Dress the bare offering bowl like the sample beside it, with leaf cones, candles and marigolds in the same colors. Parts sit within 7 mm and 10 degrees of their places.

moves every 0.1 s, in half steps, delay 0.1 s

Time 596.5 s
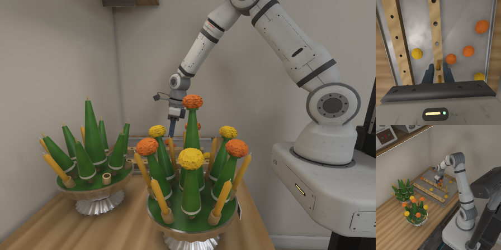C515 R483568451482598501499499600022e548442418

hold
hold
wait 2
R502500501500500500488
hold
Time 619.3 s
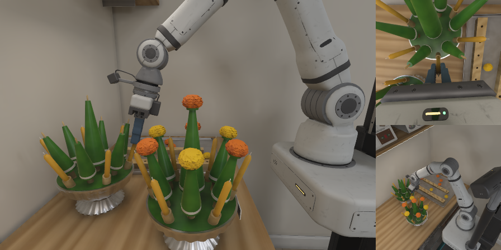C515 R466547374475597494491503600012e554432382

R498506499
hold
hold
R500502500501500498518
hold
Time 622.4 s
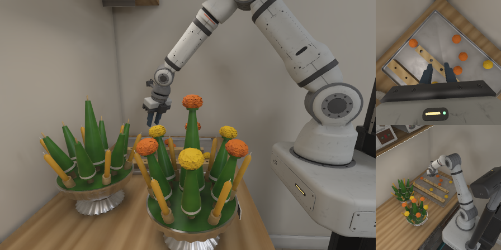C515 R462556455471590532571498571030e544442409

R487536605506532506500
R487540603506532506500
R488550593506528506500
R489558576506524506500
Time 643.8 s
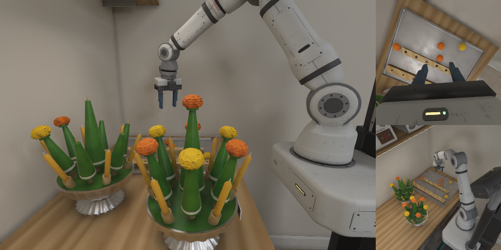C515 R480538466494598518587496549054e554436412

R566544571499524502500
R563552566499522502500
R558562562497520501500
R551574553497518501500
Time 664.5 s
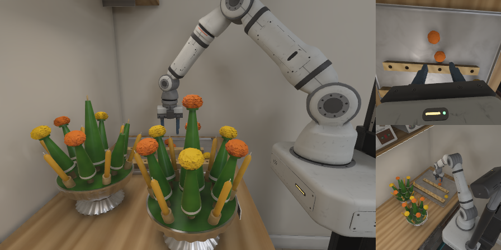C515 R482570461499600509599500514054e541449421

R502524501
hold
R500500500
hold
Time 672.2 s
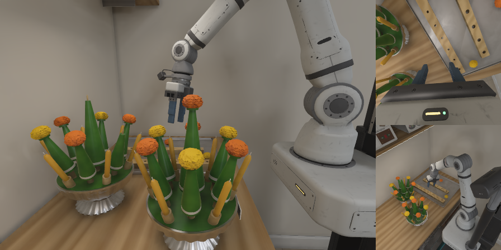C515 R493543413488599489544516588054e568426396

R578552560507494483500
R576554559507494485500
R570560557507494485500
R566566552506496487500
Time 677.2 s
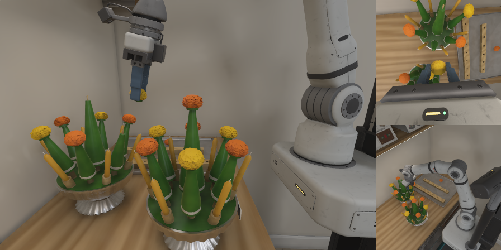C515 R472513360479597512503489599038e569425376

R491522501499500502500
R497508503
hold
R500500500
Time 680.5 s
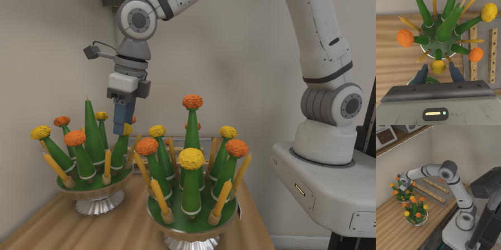C515 R464531360476597512503489599054e557431373

R528458565498498506500
R523484589498498506500
R518508598498498508500
R511524600498498508500
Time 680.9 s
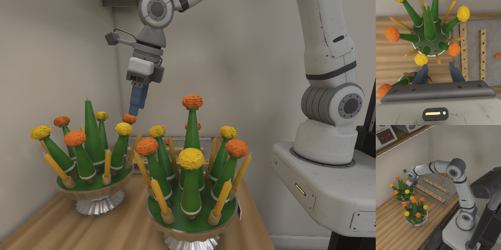C515 R469524374473596510501490600054e567426379

R509530599498498508500
R507532599498498506500
R507534599498498506500
R507536599498498508500
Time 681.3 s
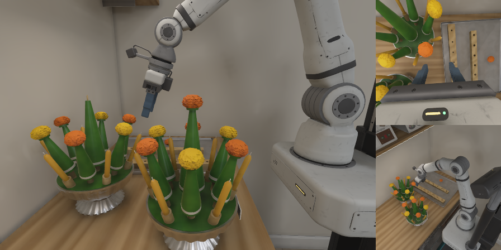C515 R471530393468594507500492600054e568425386

R507536599498498508500
R507534599498498508500
R507534599498498508500
R507534599500498508500
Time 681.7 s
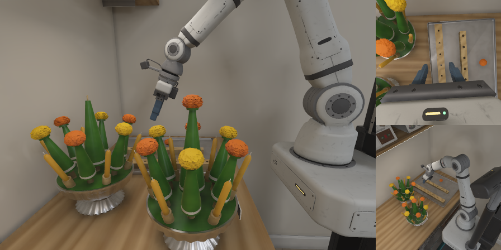C515 R472539417462592504499495600054e566427394

R508534597500498506500
R508534597498498506500
R505534598498496508500
R507536599498496508500
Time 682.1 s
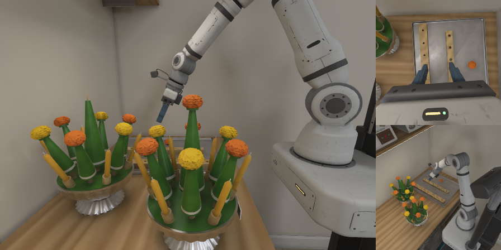C515 R474546438458591502498497600054e561430404

R507536599500498508500
R508538597500498508500
R507540594498498508500
R506548590498498506500
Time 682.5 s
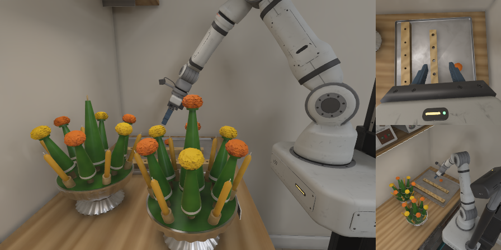C515 R475555459452588499496498600054e557437418

R505556585498498506500
R506566569498498506500
R505574552
R502564526501500503500
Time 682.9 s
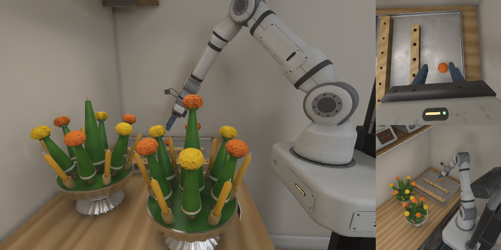C515 R476568476449586497494500600054e552447432

R500546508
R500522500
R500506500
hold
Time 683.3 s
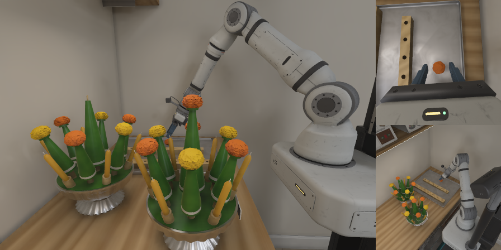C515 R476576478449586497494500600054e549454438

hold
hold
R502514501500500500493
R503530499
R502540501
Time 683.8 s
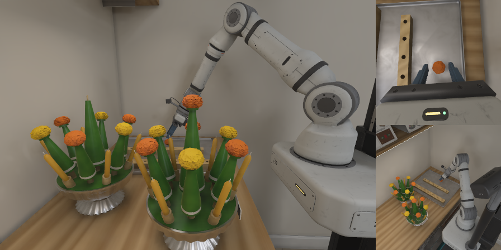C515 R477578478449586497494499600047e549454438

R500538500
R500530500
R500522500
hold
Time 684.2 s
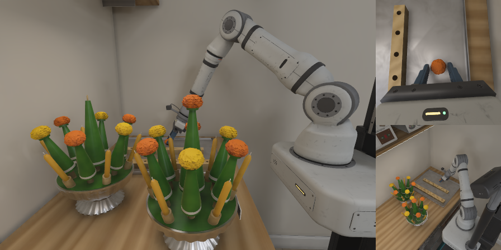C515 R477586478449586497494500600047e546459441

hold
hold
R500500500
R500500500500500500488
R500500500
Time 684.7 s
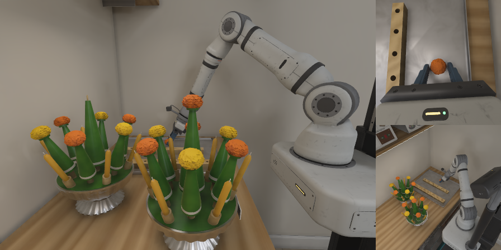C515 R477587478449586497494500600047e545460442

hold
hold
R500496500
R499476497
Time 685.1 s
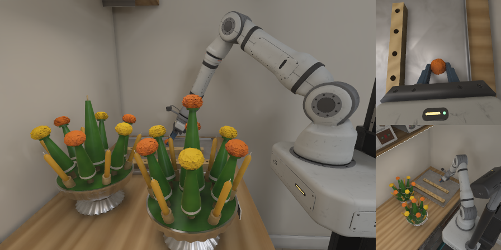C515 R477586478449586497494500600037e545460442

R499450491
R492430470
R482420449500502500500
R475422432
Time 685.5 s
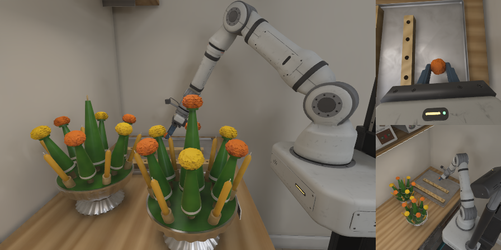C515 R475575474448586498494499600037e548454437

R474430423498502499500
R473436418498502499500
R470438413
R470438413500502500500
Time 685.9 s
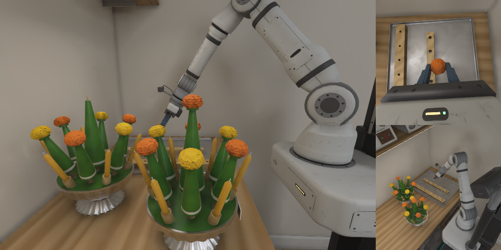C515 R470560457449586498496500600037e551443423

R470438415
R472440414500502500500
R470440413
R470440413499502497500
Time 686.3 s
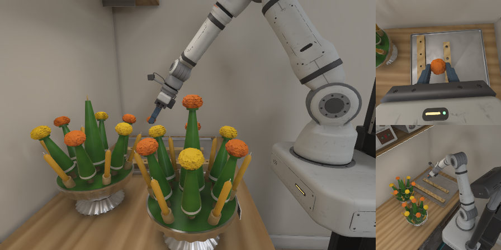C515 R464548441448586499498499600037e555435409

R470440415
R470438415498502499500
R470438415
R472440416500504500500
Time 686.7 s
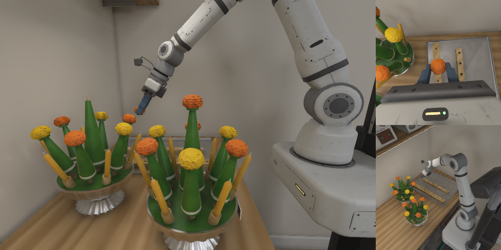C515 R457534420449586500499500600037e559430399

R470438415
R470438413
R470438415498502499500
R470440415
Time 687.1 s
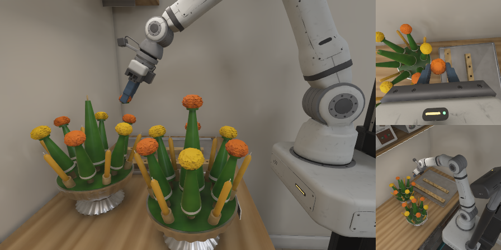C515 R450520401449586501501499600037e562428391

R470440413500502500500
R470440413500502500500
R470442413500502500500
R470454415500502500500
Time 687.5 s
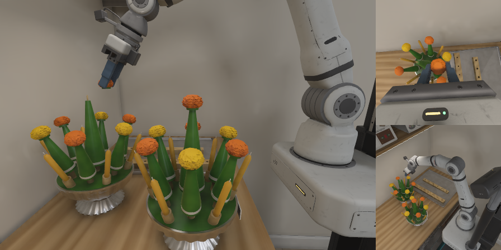C515 R444507383450586502503499600037e562428384

R472472420
R483504447497502501500
R492528479
R499526497500500500500
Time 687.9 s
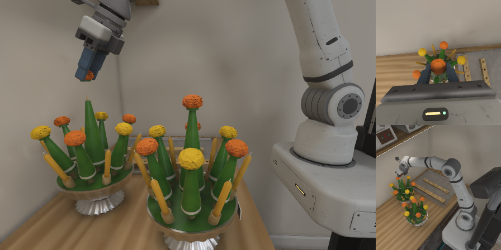C515 R439504369449586502505500600037e559429379

hold
hold
hold
hold
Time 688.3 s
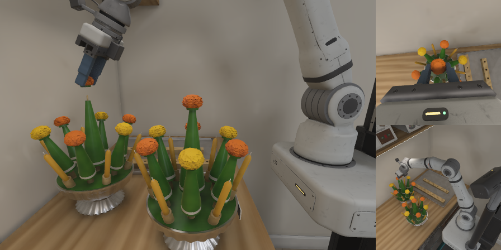C515 R439507369450586503504499600037e558430379

hold
R502506501499500502500
R502514501499500504500
R502516501
R500516500
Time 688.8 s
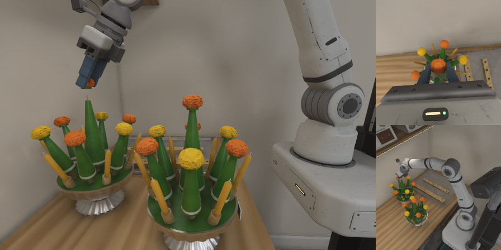C515 R439508369448586502504500600037e558430379

R500516500
R500518500
R500516500
R500514500
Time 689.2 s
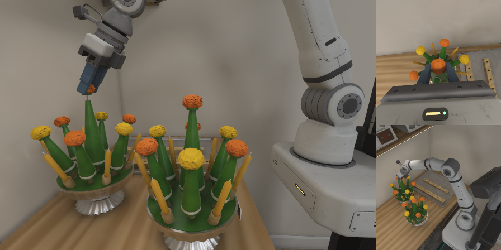C515 R439512369448586502504500600037e557430379

R502510501
R502508501
hold
hold
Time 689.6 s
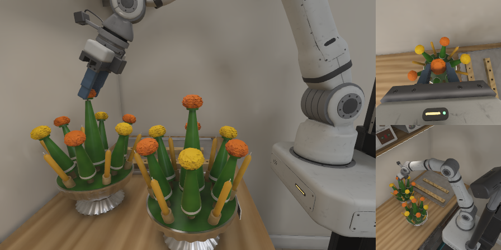C515 R440514369448586502504500600037e556431379

hold
R500498500500500500517
hold
hold
hold
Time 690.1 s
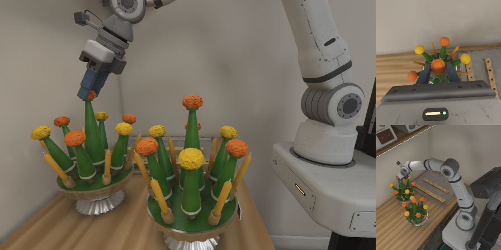C515 R439514369448586502504500600044e556431379

hold
hold
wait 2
R500480500500500500540
R503456499500500500540
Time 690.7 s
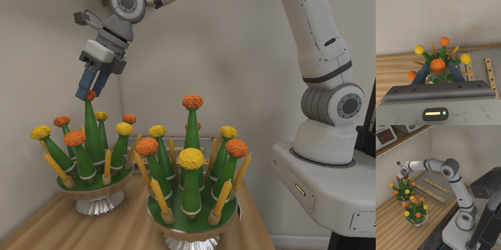C515 R439514369448586502504500600054e556431379

R510432501500500500540
R523422501500500500540
R551434505500500500540
R577454507500500500532
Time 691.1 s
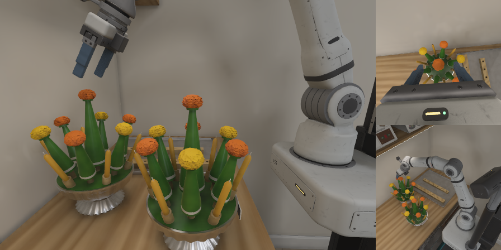C515 R443500369448585502504500600082e562428379

R587468508
R582474506
R561482504
R543488503
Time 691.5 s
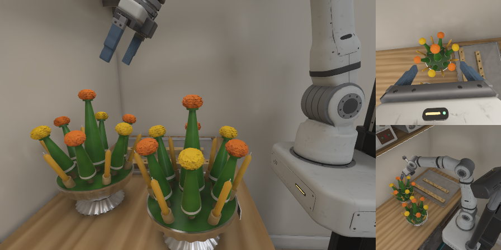C515 R460493371448585502504500600110e579422381

R520494502
hold
R500500500
hold
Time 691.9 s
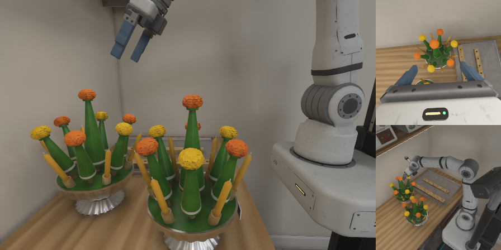C515 R464492371448585502504500600110e585421382

hold
hold
hold
hold
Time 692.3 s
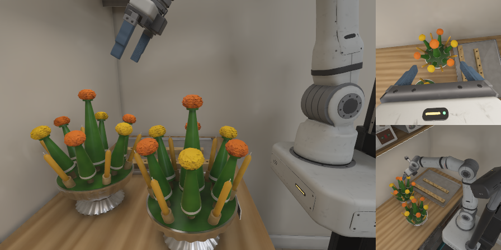C515 R464492371448586502504500600110e585421382

hold
hold
hold
hold
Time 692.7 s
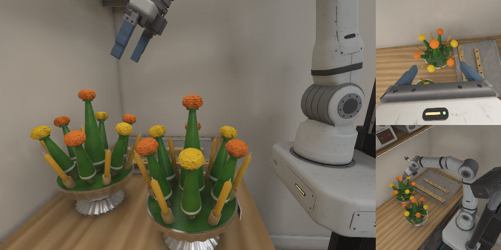C515 R464492371448586502504500600110e585421382

done
